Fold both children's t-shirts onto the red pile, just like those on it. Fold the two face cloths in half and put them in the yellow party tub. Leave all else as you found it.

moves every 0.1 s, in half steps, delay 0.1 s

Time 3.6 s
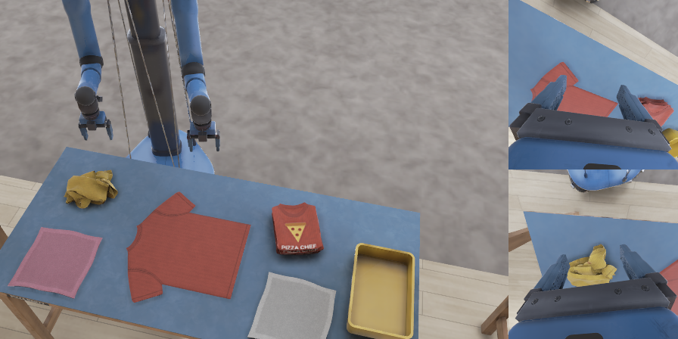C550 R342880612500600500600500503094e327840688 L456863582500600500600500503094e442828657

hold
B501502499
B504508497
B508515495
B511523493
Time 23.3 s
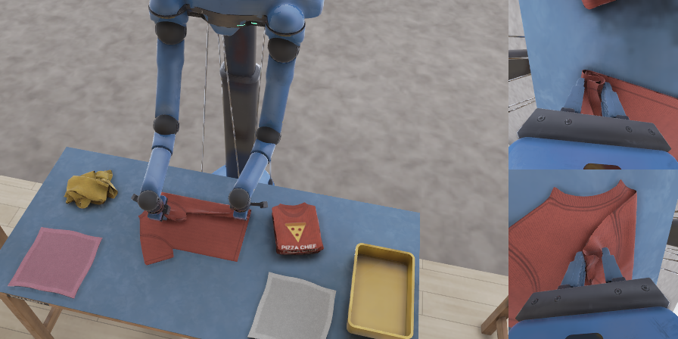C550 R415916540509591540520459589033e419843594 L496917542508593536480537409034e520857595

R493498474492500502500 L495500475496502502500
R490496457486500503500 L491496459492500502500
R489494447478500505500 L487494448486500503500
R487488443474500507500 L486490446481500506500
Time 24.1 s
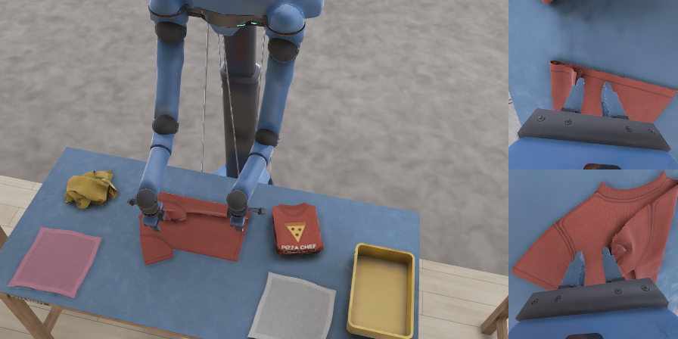C550 R411912523503599516522483596033e419841592 L492913524504598519478519404034e518854588

R492458456488500502500 L490458457488500502500
R490456457488500502500 L490454460488500502500
R491454459488500502500 L490452460486500503500
R493456458490500503500 L490456460490500503500
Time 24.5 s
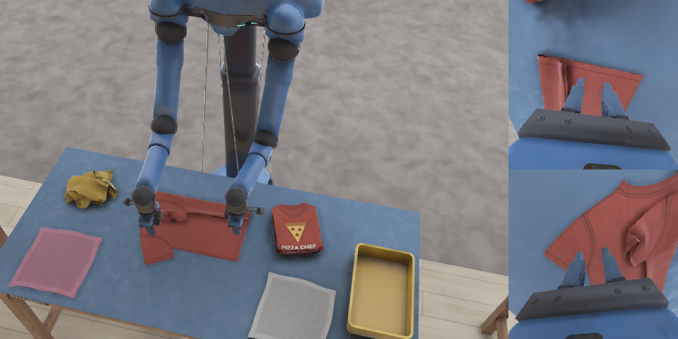C550 R409903513501600506522494597033e418838588 L490904515502600509478509403034e516852585

R491460455 L491458459492500502500
R492466452498500501500 L491462459
R491466450498500501500 L491466459496500502500
R490468453 L491468462
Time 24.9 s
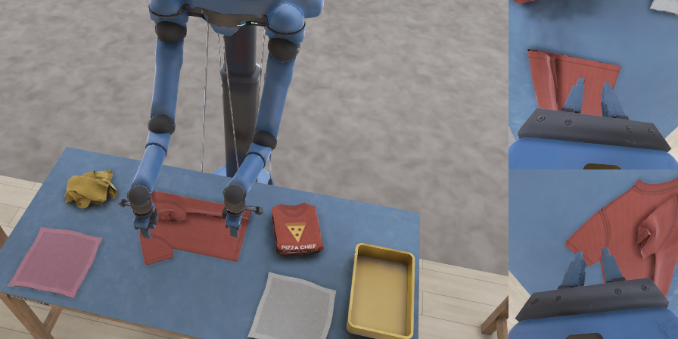C550 R407895503500600502523498597033e417831581 L488895506500600502478502403034e515848579

R490470457497500499500 L491468466497500499500
R492474465 L494474472497500499500
R495480475 L494482481
R498490488 L497490490
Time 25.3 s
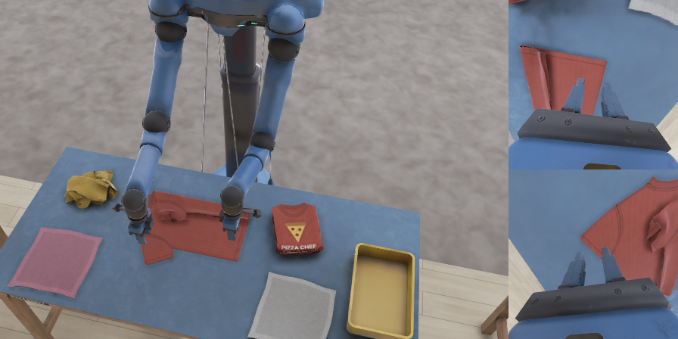C550 R405888493500600500523500597033e416817571 L486888498500600501478501403034e512843572

R500496496 L501496497
hold
hold
hold
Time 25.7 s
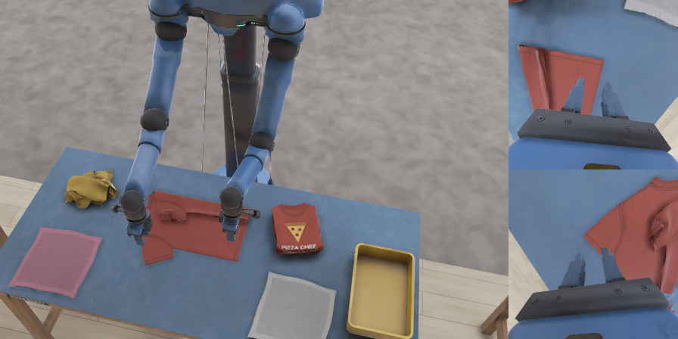C550 R405887491500600500523500597033e415813569 L486887496500600500478500403034e512842570

R500504500 L500504500
R500516500e501520502 L500516500e501518502
R500530500e502540504 L500532500e501536502
R501544502e501546502 L500544500e501544502
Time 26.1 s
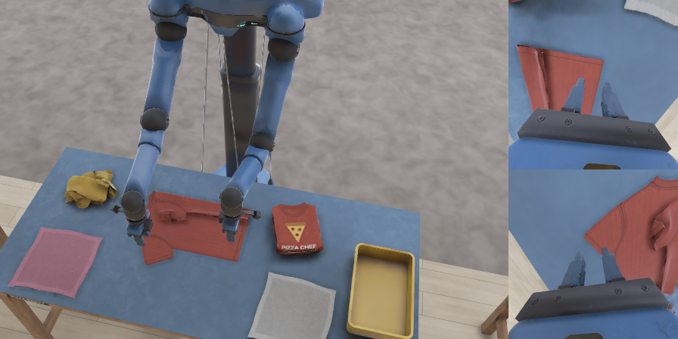C550 R405888491500600500523500597033e415814569 L486889496500600500478500403034e512843571

R499550498e501536497 L500550500e501542502
R500550500e501536497 L500550500e501544502
R500544500e502540499 L500544500e501544502
R500542500e500542500 L498542501e501544502
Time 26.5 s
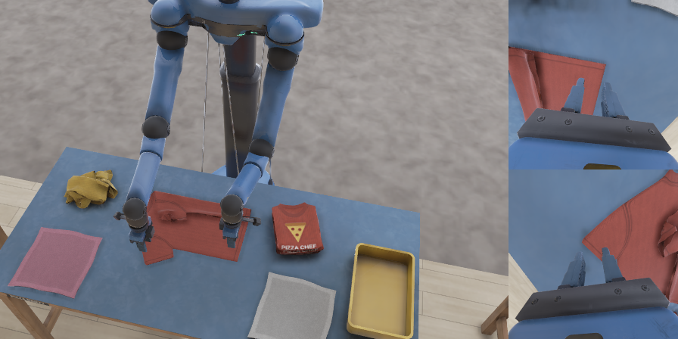C550 R405900491500600500523500597033e415823569 L486900496500600500478500403034e512853571

R501542502e500544500 L499542503e501544502
R501542502e501544502 L500540500e501542502
R500540500e501542502 L500538500e500540500
R500538500e500542500 L500538500e500542500
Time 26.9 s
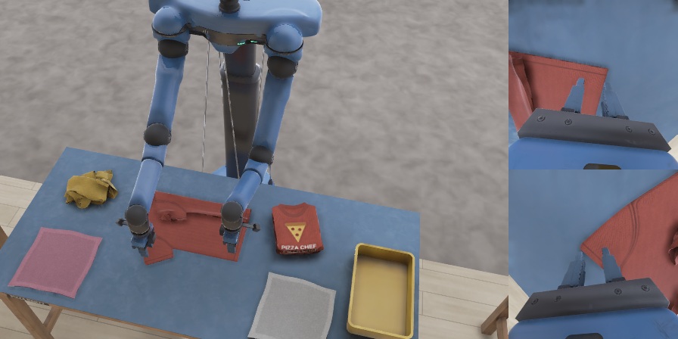C550 R405909492500600500523500597033e415833569 L486909496500600500478500403034e512863571

R500532500e501548502 L500534500e500542500
R500522500e500542504 L500520500e500532500
hold
hold
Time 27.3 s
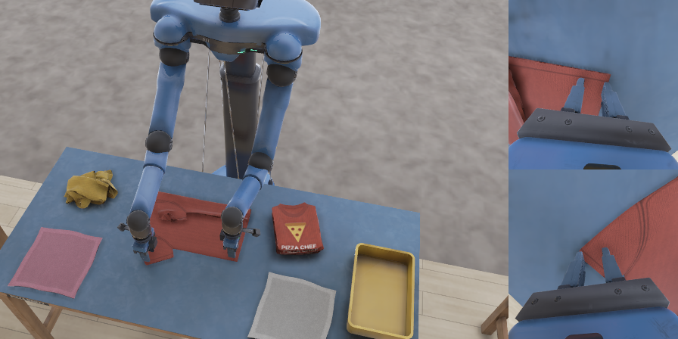C550 R405917491500600500523500597033e415843569 L486916496500600500478500403034e512871571

L501500502
hold
hold
R500502500 L500504500
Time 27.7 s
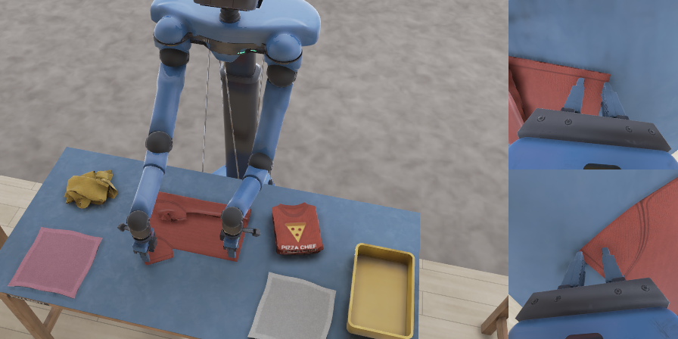C550 R405916491500600500523500597033e415843569 L486916496500600500478500403034e512871570

R498510501 L499512498
R496518500 L500518496
R495522498498498501500 L501520493
R496520500 L500520496
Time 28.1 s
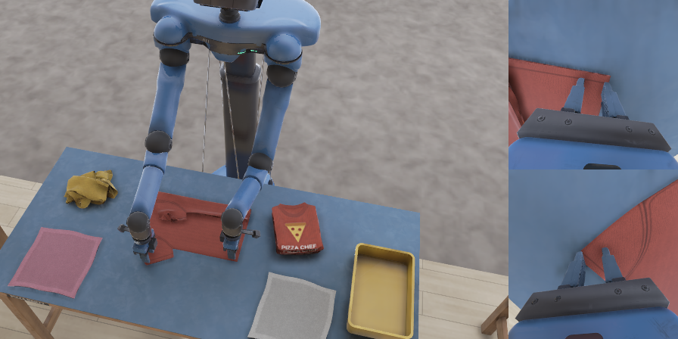C550 R404919491500600500523500597033e415840568 L486919496500600500478500403034e512871570

R496514502 L499514498
R499508503 L500508500
hold
hold
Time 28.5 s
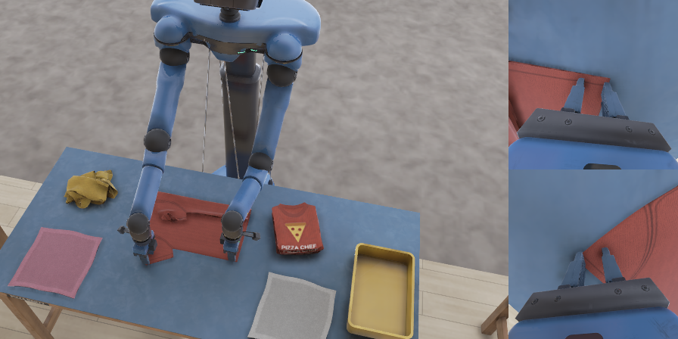C550 R404921491500600499522501598033e414838567 L486921495500600500478500403034e512871570

R500508500502500499492 L500508500500500500492
hold
R499510503
hold
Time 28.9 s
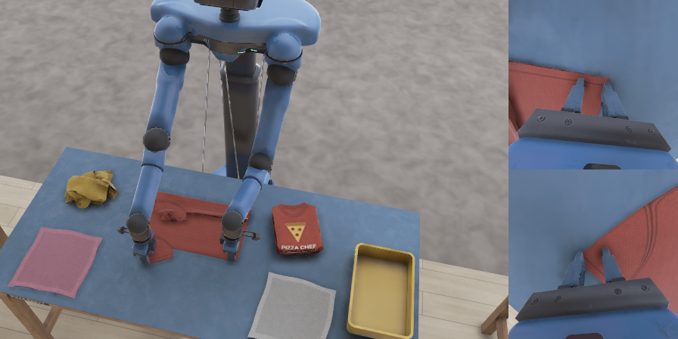C550 R404921491500600499522501598033e414835566 L486921495500600500478500403034e512871570

L500508500500500500492
R500508500501500502492 L500506500500500500492
L500508500500500500492
R501510502500500500492 L499508498500500500492
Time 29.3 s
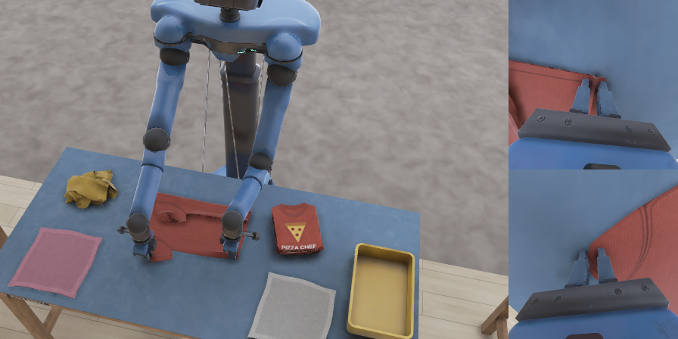C550 R404921491500600499522501598018e414835566 L486921495500600500478500403018e512871570

hold
R501508502502500499496 L499508498500500500496
hold
R500510500500500500497 L500506500500500500497
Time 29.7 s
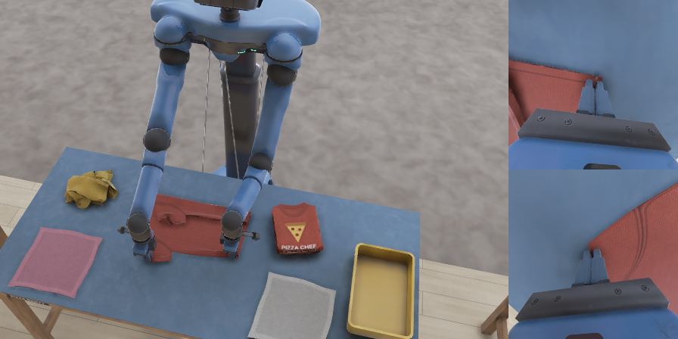C550 R404921491500600499522501598005e414836566 L486921495500600500478500403006e512871570

L500508500
R499508503
hold
hold
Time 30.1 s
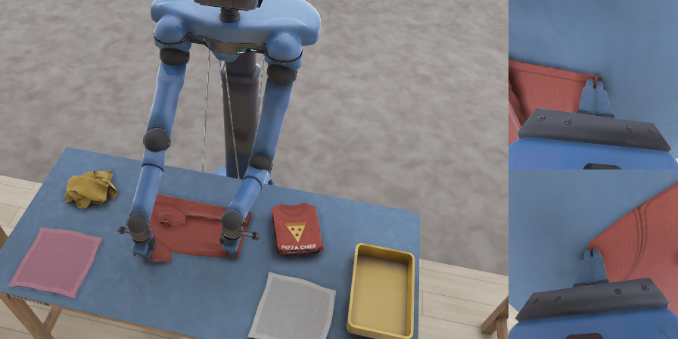C550 R404921491500600499522501598003e414837566 L486921495500600500478500403004e512871570

hold
R501510502
L502506499
hold
R499508503 L500508500
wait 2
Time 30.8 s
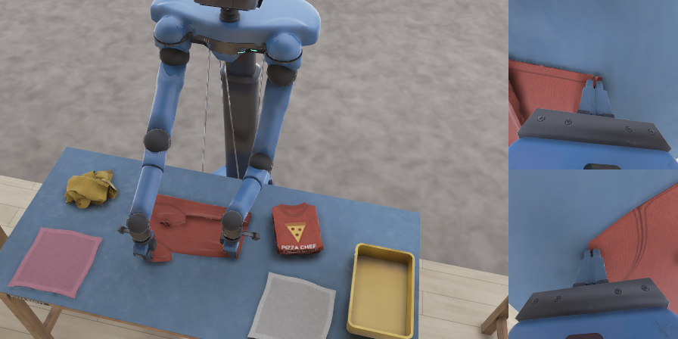C550 R404921491500600499522501598003e414838567 L486921495500600500478500403004e512871570

hold
R501510502
hold
hold
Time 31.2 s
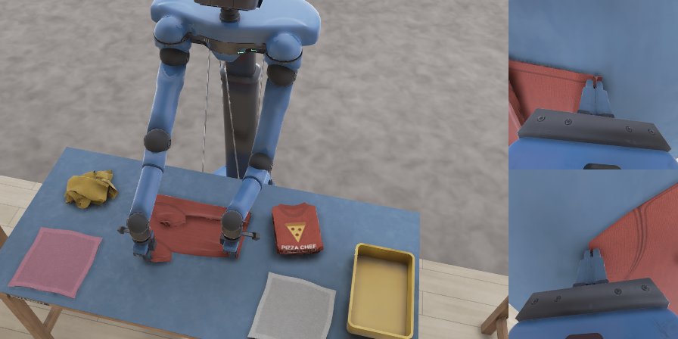C550 R404921491500600499522501598003e414838567 L486921495500600500478500403004e512871570

Re498474488
hold
R500506500e504524511 L500506500
R500496504498500501500e505580534 L501502502498500501500
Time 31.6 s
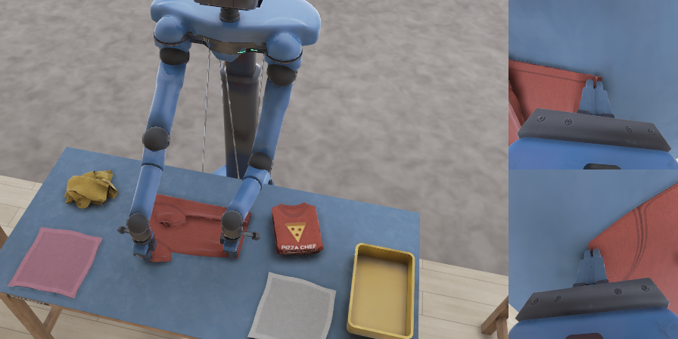C550 R404921491500600499522501598003e414833565 L486921495500600500478500403004e512871570

R500488509e508580539 L501498502496500502500
R501484511498500501500 L501494502
R503470514495502503500 L503486505496500500500
R504458520492502502500 L502480508492500502500
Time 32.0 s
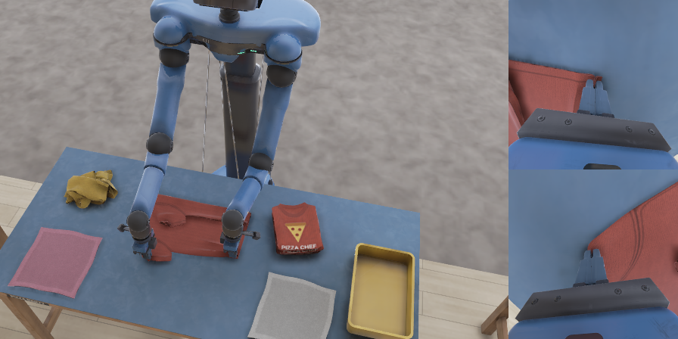C550 R404919492499600498522502598003e415848572 L486920495499600498478498403004e512872571

R506454528489500501500 L501478511490500503500
R507452533486500503500 L502476512486500503500
R508452539482500505500 L501478515484500504500
R507452546482500505500 L502478517484500504500
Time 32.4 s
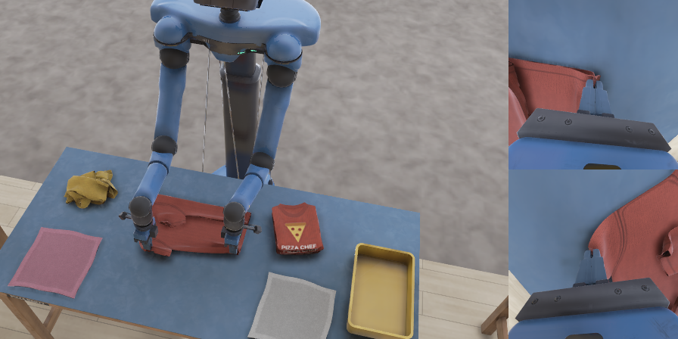C550 R405909498497599489522512597003e417862583 L486915497497600490478490403004e514876576

R509456550482500505500 L503480519483500502500
R509462550482500505500 L504482520483500502500
R508474553481500503500 L504486523484500504500
R508484553481500503500 L504492523484500504500
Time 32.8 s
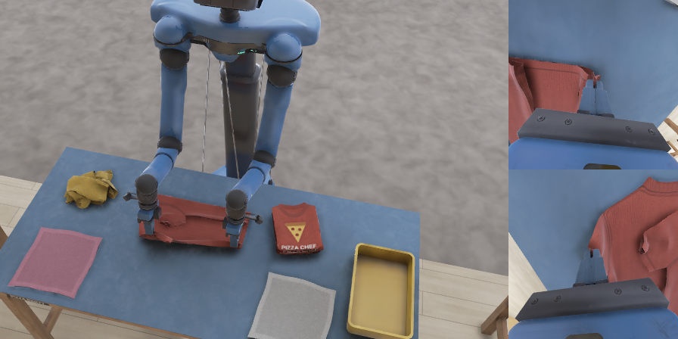C550 R407899508493597475522526594003e419874596 L487911501495597478478477405004e516881585

R508494557482500505500 L504496523482500505500
R509500559482500505500 L505498525480500504500
R510504560481500503500 L505498529480500504500
R510506560481500503500 L506498531480500504500
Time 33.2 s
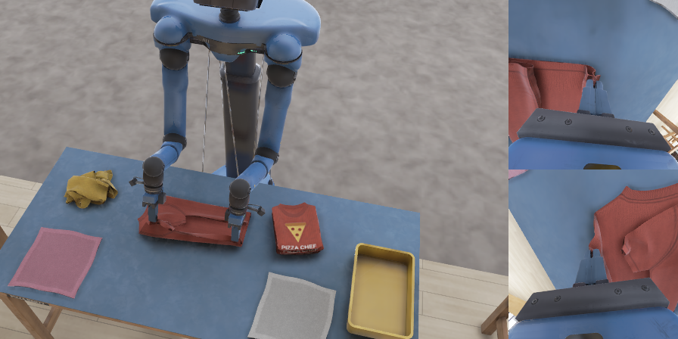C550 R408897521490592461520540589003e422884612 L488910507492593465479464409004e520886596

R510508560481500506500 L506500531480500504500
R511510558481500506500 L505500529480500504500
R508514553481500503500 L505502529478500505500
R508518548481500503500 L504504528478500505500
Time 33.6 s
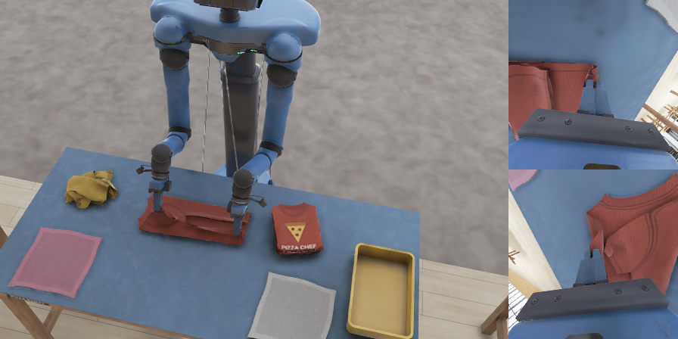C550 R411899534487584448519554582003e425890633 L489910514489586451481449416004e525890610

R508526544482500505500 L505510527480500504500
R507536542482500505500 L505516527481500506500
R507544537481500503500 L505522525479500507500
R507548533482500505500 L504524523480500504500
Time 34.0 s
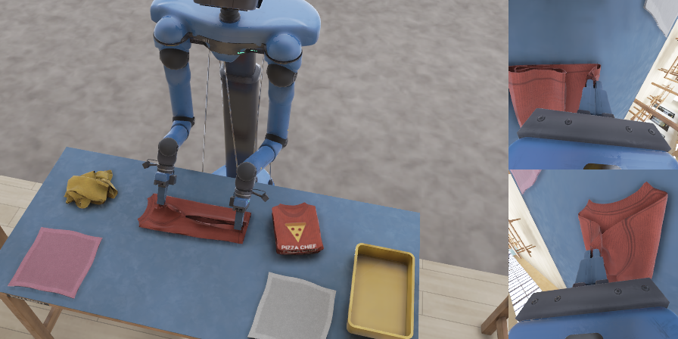C550 R412905544485576437517565574003e426892654 L490912520485577438483436425004e531892625

R505542527486500503500 L503520519483500502500
R503532519489498501500 L502516512488500502500
R500520509 L501510506
R499508503498500501500 L501504502498500501500
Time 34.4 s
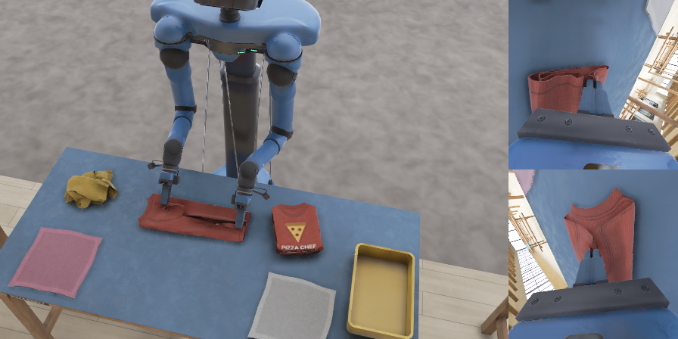C550 R413913550484568429515573566003e427889670 L491916524484568428485426434004e537891636

R500502500
hold
hold
hold
hold
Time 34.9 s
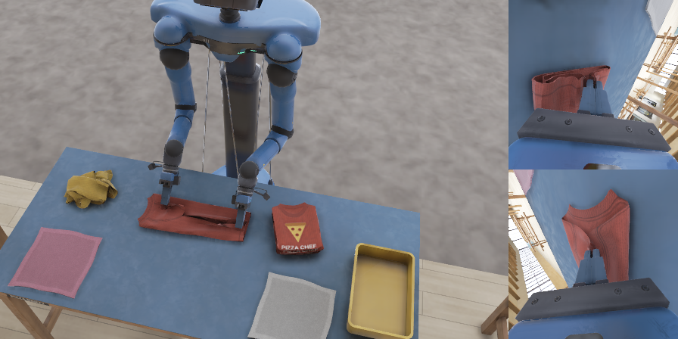C550 R413915551483568428515574566003e427889671 L491917524483567428485426435004e537891636

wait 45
R500500500500500500521 L500500500500500500519
hold
hold
hold
hold
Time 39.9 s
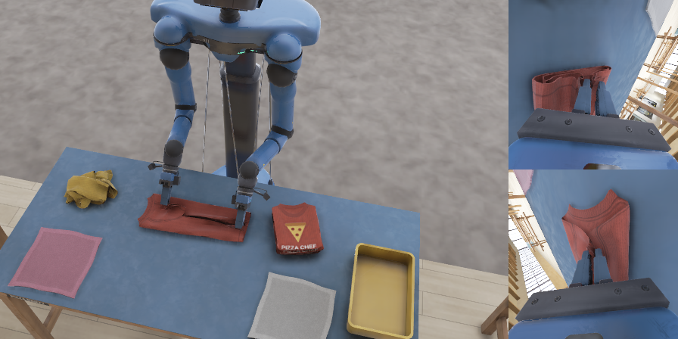C550 R413915551483568428515574566018e427889671 L491917524483567428485426434021e537891636

hold
R501498502
R501496506 L501494506
R502492512 L503488514
R505488522498500501500 L505486522
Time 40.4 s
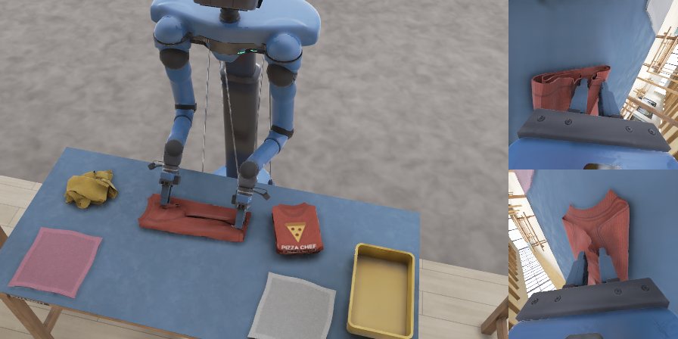C550 R414914551483568428515574566024e427889672 L491916525483567428485426434023e537891637

R507488530 L506488528
R508492535 L508488532
R508492535 L509490534
R509490534501502497500 L508490532501496502500
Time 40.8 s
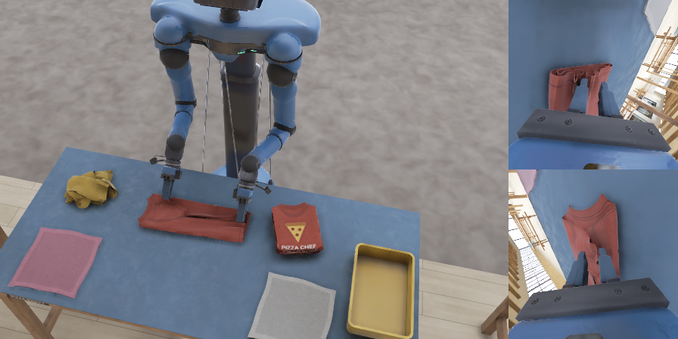C550 R415912557483567428515574565024e427887678 L492914531483567428485426435023e540890641

R512488530501506493500 L510488531503494505500
R514486526502506492500 L513486527506494506500
R515486524503506494500 L515486524506494506500
R512488518502506495500 L512490518505496504500
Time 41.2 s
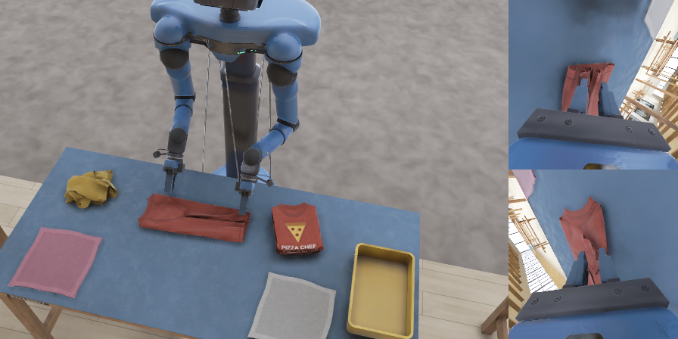C550 R417910564484568429520573565024e425885684 L494911537484568429489427433023e544888646

R508492511500504496500 L508492511502496504500
R504496507 L506496506
hold
hold
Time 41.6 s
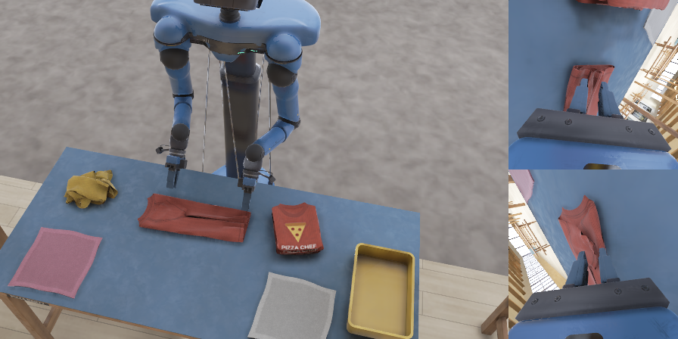C550 R419908567483569430524572565024e423884686 L497909540484569430494428431023e545887649

hold
R502496499 L500496500
R500488500e501490497 L500486500e499488498
R500474500e501474497 L500474500e499472498
R500460500e501464497 L500462500e499462498
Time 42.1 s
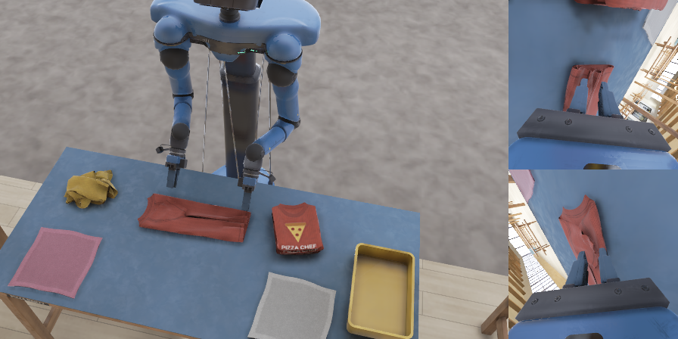C550 R419906567483569430524572565024e423883686 L497908540484569430494428431023e545887649

R500452500e502462495 L500452500e498462496
R500452500e502462495 L500450500e498462496
R500458500e501462497 L500458500e499462498
R500464500e502462499 L500464500e500462500
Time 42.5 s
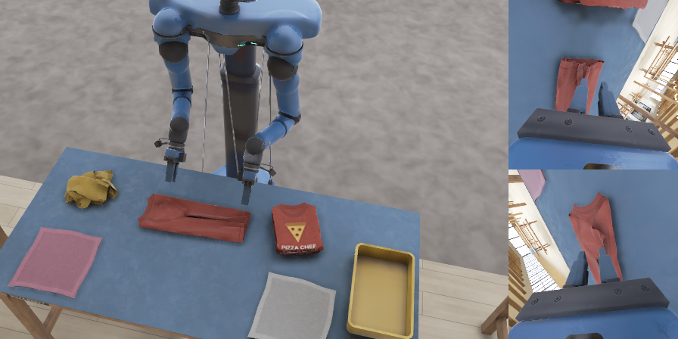C550 R419896567484569430524572565024e423875686 L497898540484569430494428431023e545878648

R500466500e502462499 L500466500e500462500
R500464500e502462499 L500464500e500462500
R500462500e500462500 L500462500e500462500
R500462500e502462499 L500462500e500462500
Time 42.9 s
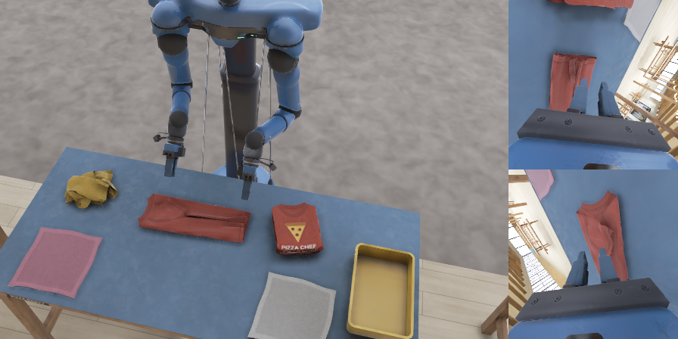C550 R419888567484569430524572565024e423866686 L497890540484569430494428431023e545870648

R500462500e500462500 L500462500e500462500
R500462500e500462500 L501462502e500462500
R500466500e500462500 L501466502e500462500
R500476500e501460502 L500476500e501460502
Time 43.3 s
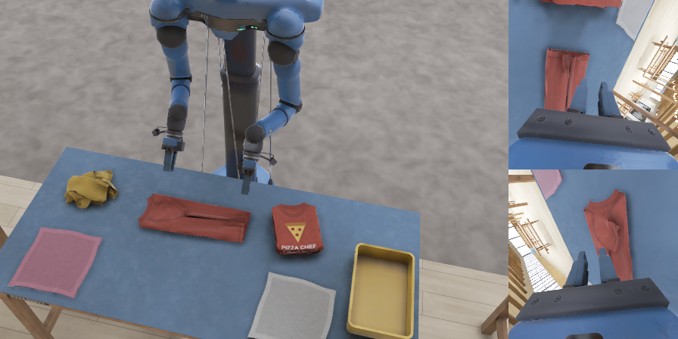C550 R419880567483569430524572565024e423858686 L497881540484569430494428431023e545861648

Re501476502 L500488500e501476502
R500498500 Le500494500
hold
R500496500
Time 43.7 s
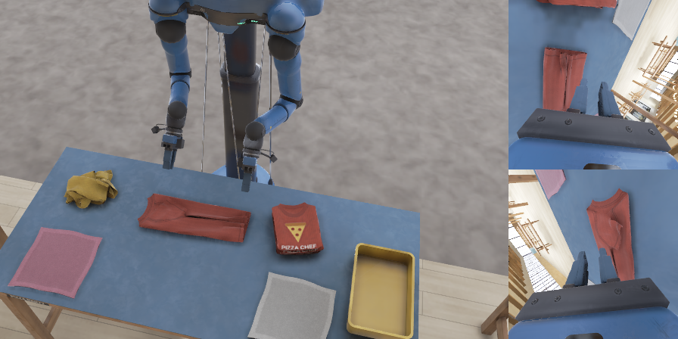C550 R419877567483569430524572565024e423853686 L497878541484569430493428431023e545856649

hold
R502498499502500499521 L502498499
R511500494503506494500 L518496495504496503500
R523504488505512488500 L537494489507490508500
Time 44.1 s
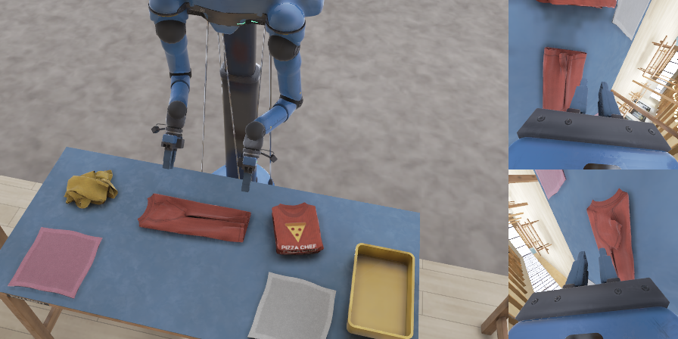C550 R420877567484570430524571566024e423853686 L497878540484569430493428431023e545856649

R535508481507518485500 L555492484509484513500
R544510476508522482500 L569492480510482515500
R548512476509524479500 L571490479510480515500
R548512476511524478500 L569490480511478517500
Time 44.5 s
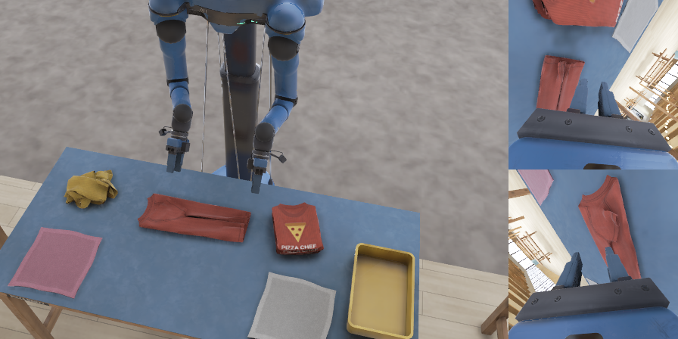C550 R427878563483575436540565565045e420857676 L508876537485572433507433426023e538857650

R547512474511524478500 L563490482511478517500
R549512473510522476500 L559492483512480514500
R550514475510522476500 L554494486512480514500
R548516476511524478500 L548496487511480517500
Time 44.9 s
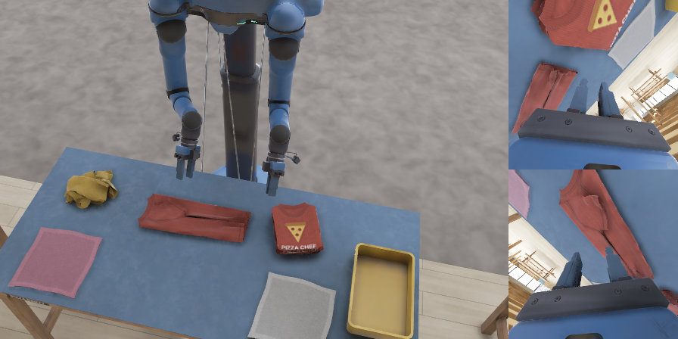C550 R438881558486582445562551560045e422860661 L523874533486576437527442424023e531858645

R550516475510524481500 L542498489510480515500
R552514474512526484500 L538500491509480513500
R554514473513528486500 L535500492508480511500
R554516473513528486500 L533500493510480510500
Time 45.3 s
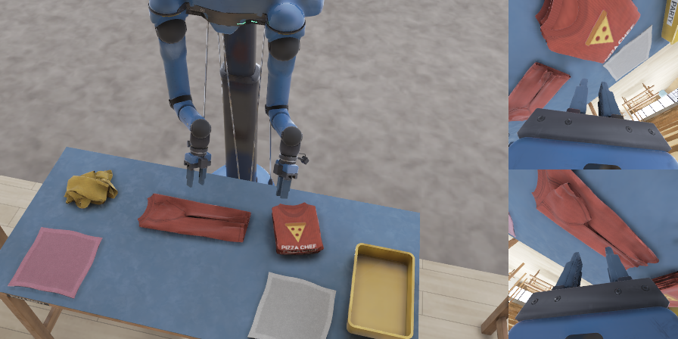C550 R449885552488588455579536549045e427861647 L532874531486580441545452425023e529860638

R554518470513526486500 L530498493510480510500
R554518470515526485500 L526498493508480511500
R555518472515528485500 L524500494508480511500
R555520472513528486500 L525500495508482511500
